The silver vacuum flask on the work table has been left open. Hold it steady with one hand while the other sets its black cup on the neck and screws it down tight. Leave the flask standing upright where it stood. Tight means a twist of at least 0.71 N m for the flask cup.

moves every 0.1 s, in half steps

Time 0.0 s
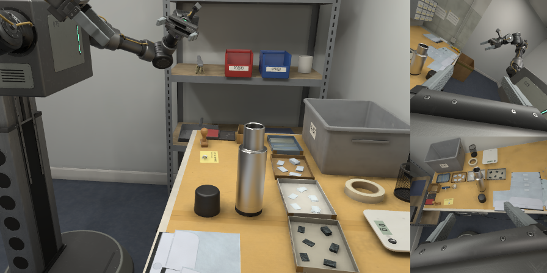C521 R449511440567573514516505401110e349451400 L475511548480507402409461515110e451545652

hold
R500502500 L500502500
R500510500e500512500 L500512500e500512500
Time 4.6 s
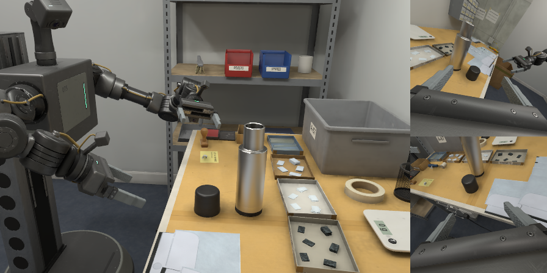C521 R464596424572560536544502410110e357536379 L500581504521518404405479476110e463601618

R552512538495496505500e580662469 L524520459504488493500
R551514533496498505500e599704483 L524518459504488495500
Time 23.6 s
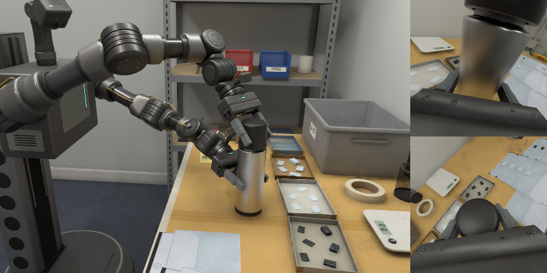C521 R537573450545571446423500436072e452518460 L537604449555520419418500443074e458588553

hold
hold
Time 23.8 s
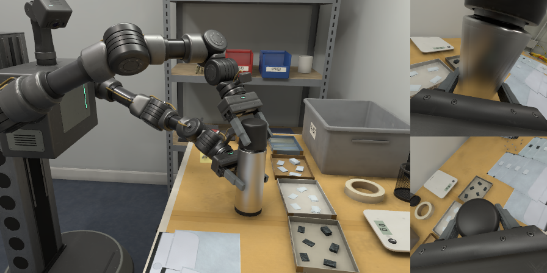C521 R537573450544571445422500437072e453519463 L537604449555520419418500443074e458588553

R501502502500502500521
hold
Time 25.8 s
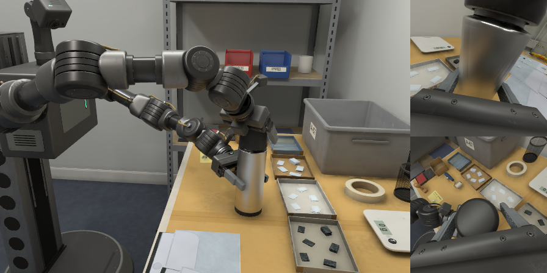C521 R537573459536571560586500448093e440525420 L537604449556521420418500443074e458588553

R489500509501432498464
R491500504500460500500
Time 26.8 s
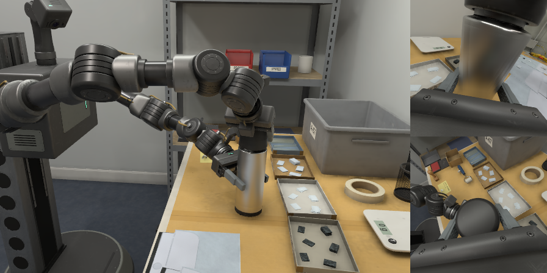C521 R536574459526571565593500463073e446528426 L537604449555521419418500443074e458588553

R510500495502566501500
R511500491502576501500e446478441
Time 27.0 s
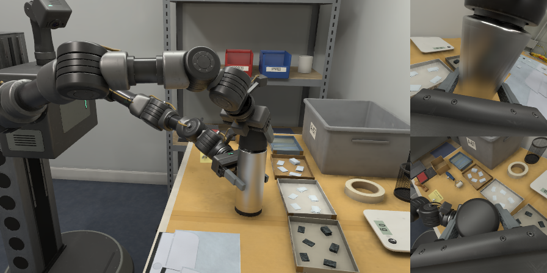C521 R538574459544571555579500439073e441526420 L537604449555520419418500443074e458588553

R509500490502578501500e458480459
R510500488502580501500
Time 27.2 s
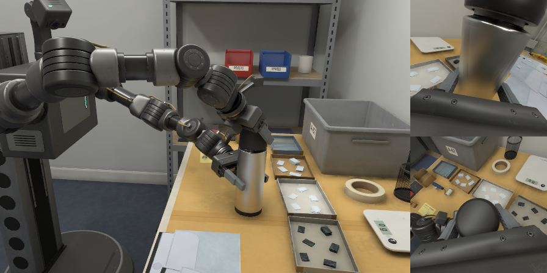C521 R539574457557571542560500420073e436523416 L537604449555520419418500443074e458588554

R508500488502580501500
R506500487502578501500
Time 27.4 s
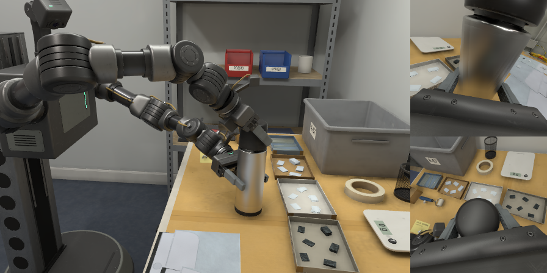C521 R539574457564571530542500409073e435522415 L537604449555520419417500443074e458588554

R504500487500578500500
R501500488500574500500
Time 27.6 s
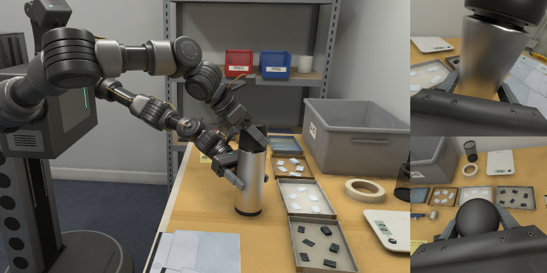C521 R540574455570571512517500401073e436519419 L537604449555520419417500444074e458588554

R501500490500566500500
R498500491502552501500
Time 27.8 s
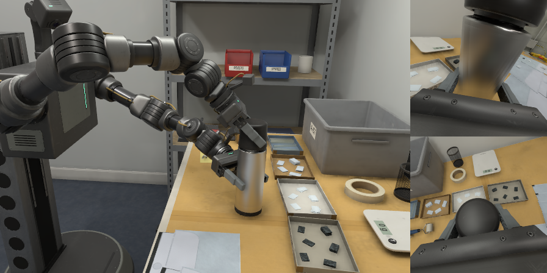C521 R540574454570571492489500401073e439517424 L537604449555520419417500444074e458588554

R500500494502540501500e521484552
R499500496500532500500
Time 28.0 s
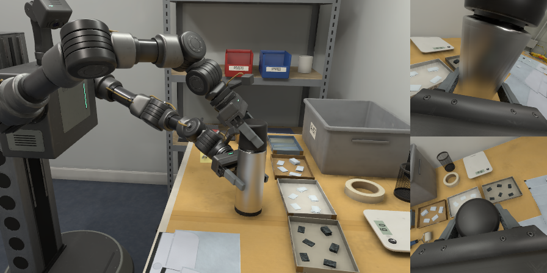C521 R539574453569571484477500403073e441516429 L537604449555521419417500444074e458588554

R499500498500526500500
R499500498500524500500
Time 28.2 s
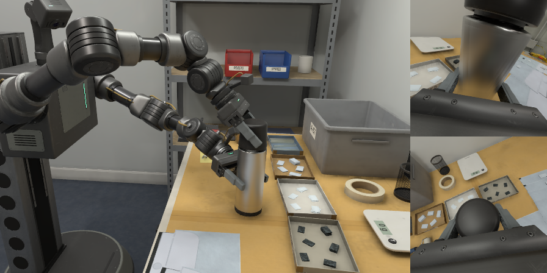C521 R539574453567571478469499405073e443515433 L537604449555520419417500444074e458588554

R499500498502524501500
R499500498502526501500
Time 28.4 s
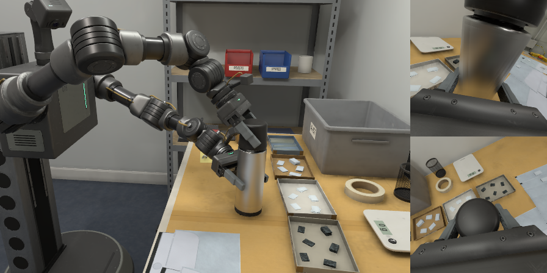C521 R539574452566571475464500407073e444515436 L537604449555520419417500444074e458588554

R499500498500526500500
R497500497501526498500
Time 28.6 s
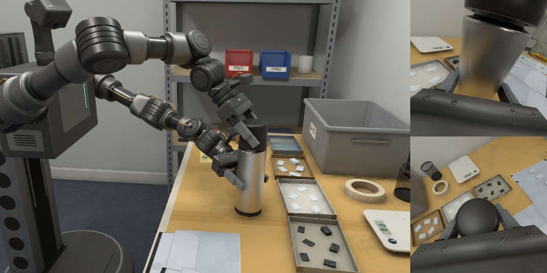C521 R539574452563571469456499410073e445515440 L537604449554520418417500445074e458588554

R497500497501526498500
R499500498502524501500
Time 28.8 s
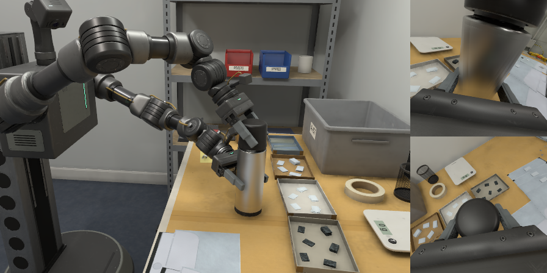C521 R539574451561571464450500413073e446515442 L537604449554520418416500445074e458588554

R500500500502520501500
R500500500501516498500
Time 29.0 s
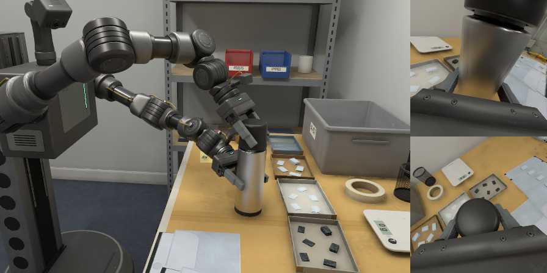C521 R539574451560571462447499415073e447515445 L537604449553521418416500445074e458587554

R500500500500498500500 L500500500500500500500
L500500500
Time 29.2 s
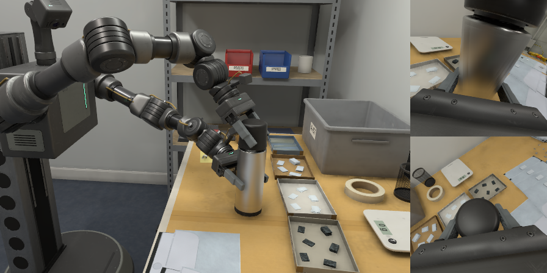C521 R539574451560571462447500415073e448515445 L537604449554521418416500445074e458587553

hold
hold
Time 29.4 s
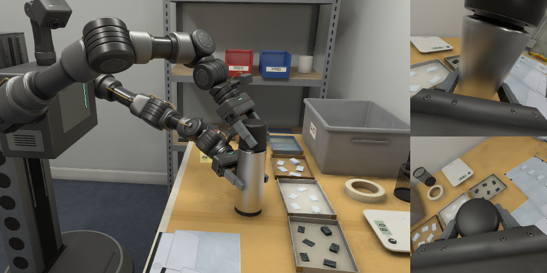C521 R539574451560571462447499415073e448515445 L537604449554521418417500445074e458588554

hold
R499500502500496500528
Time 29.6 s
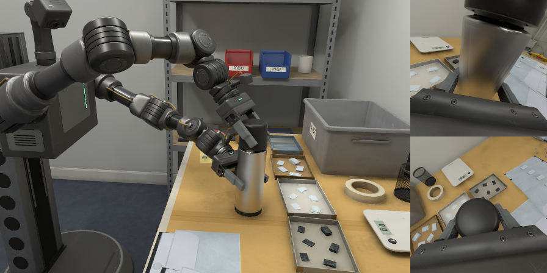C521 R539574451560571463447500415073e447515445 L537604449554521418417500445074e458588553

hold
hold
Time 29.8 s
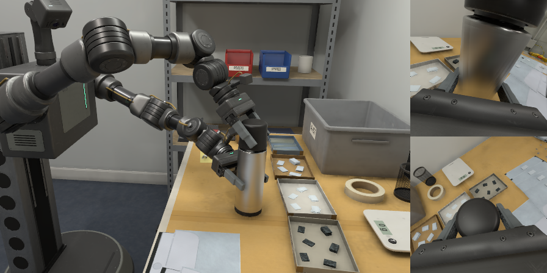C521 R539574451560571463448500415078e447515445 L537604449554521419417500445074e458588554

hold
hold
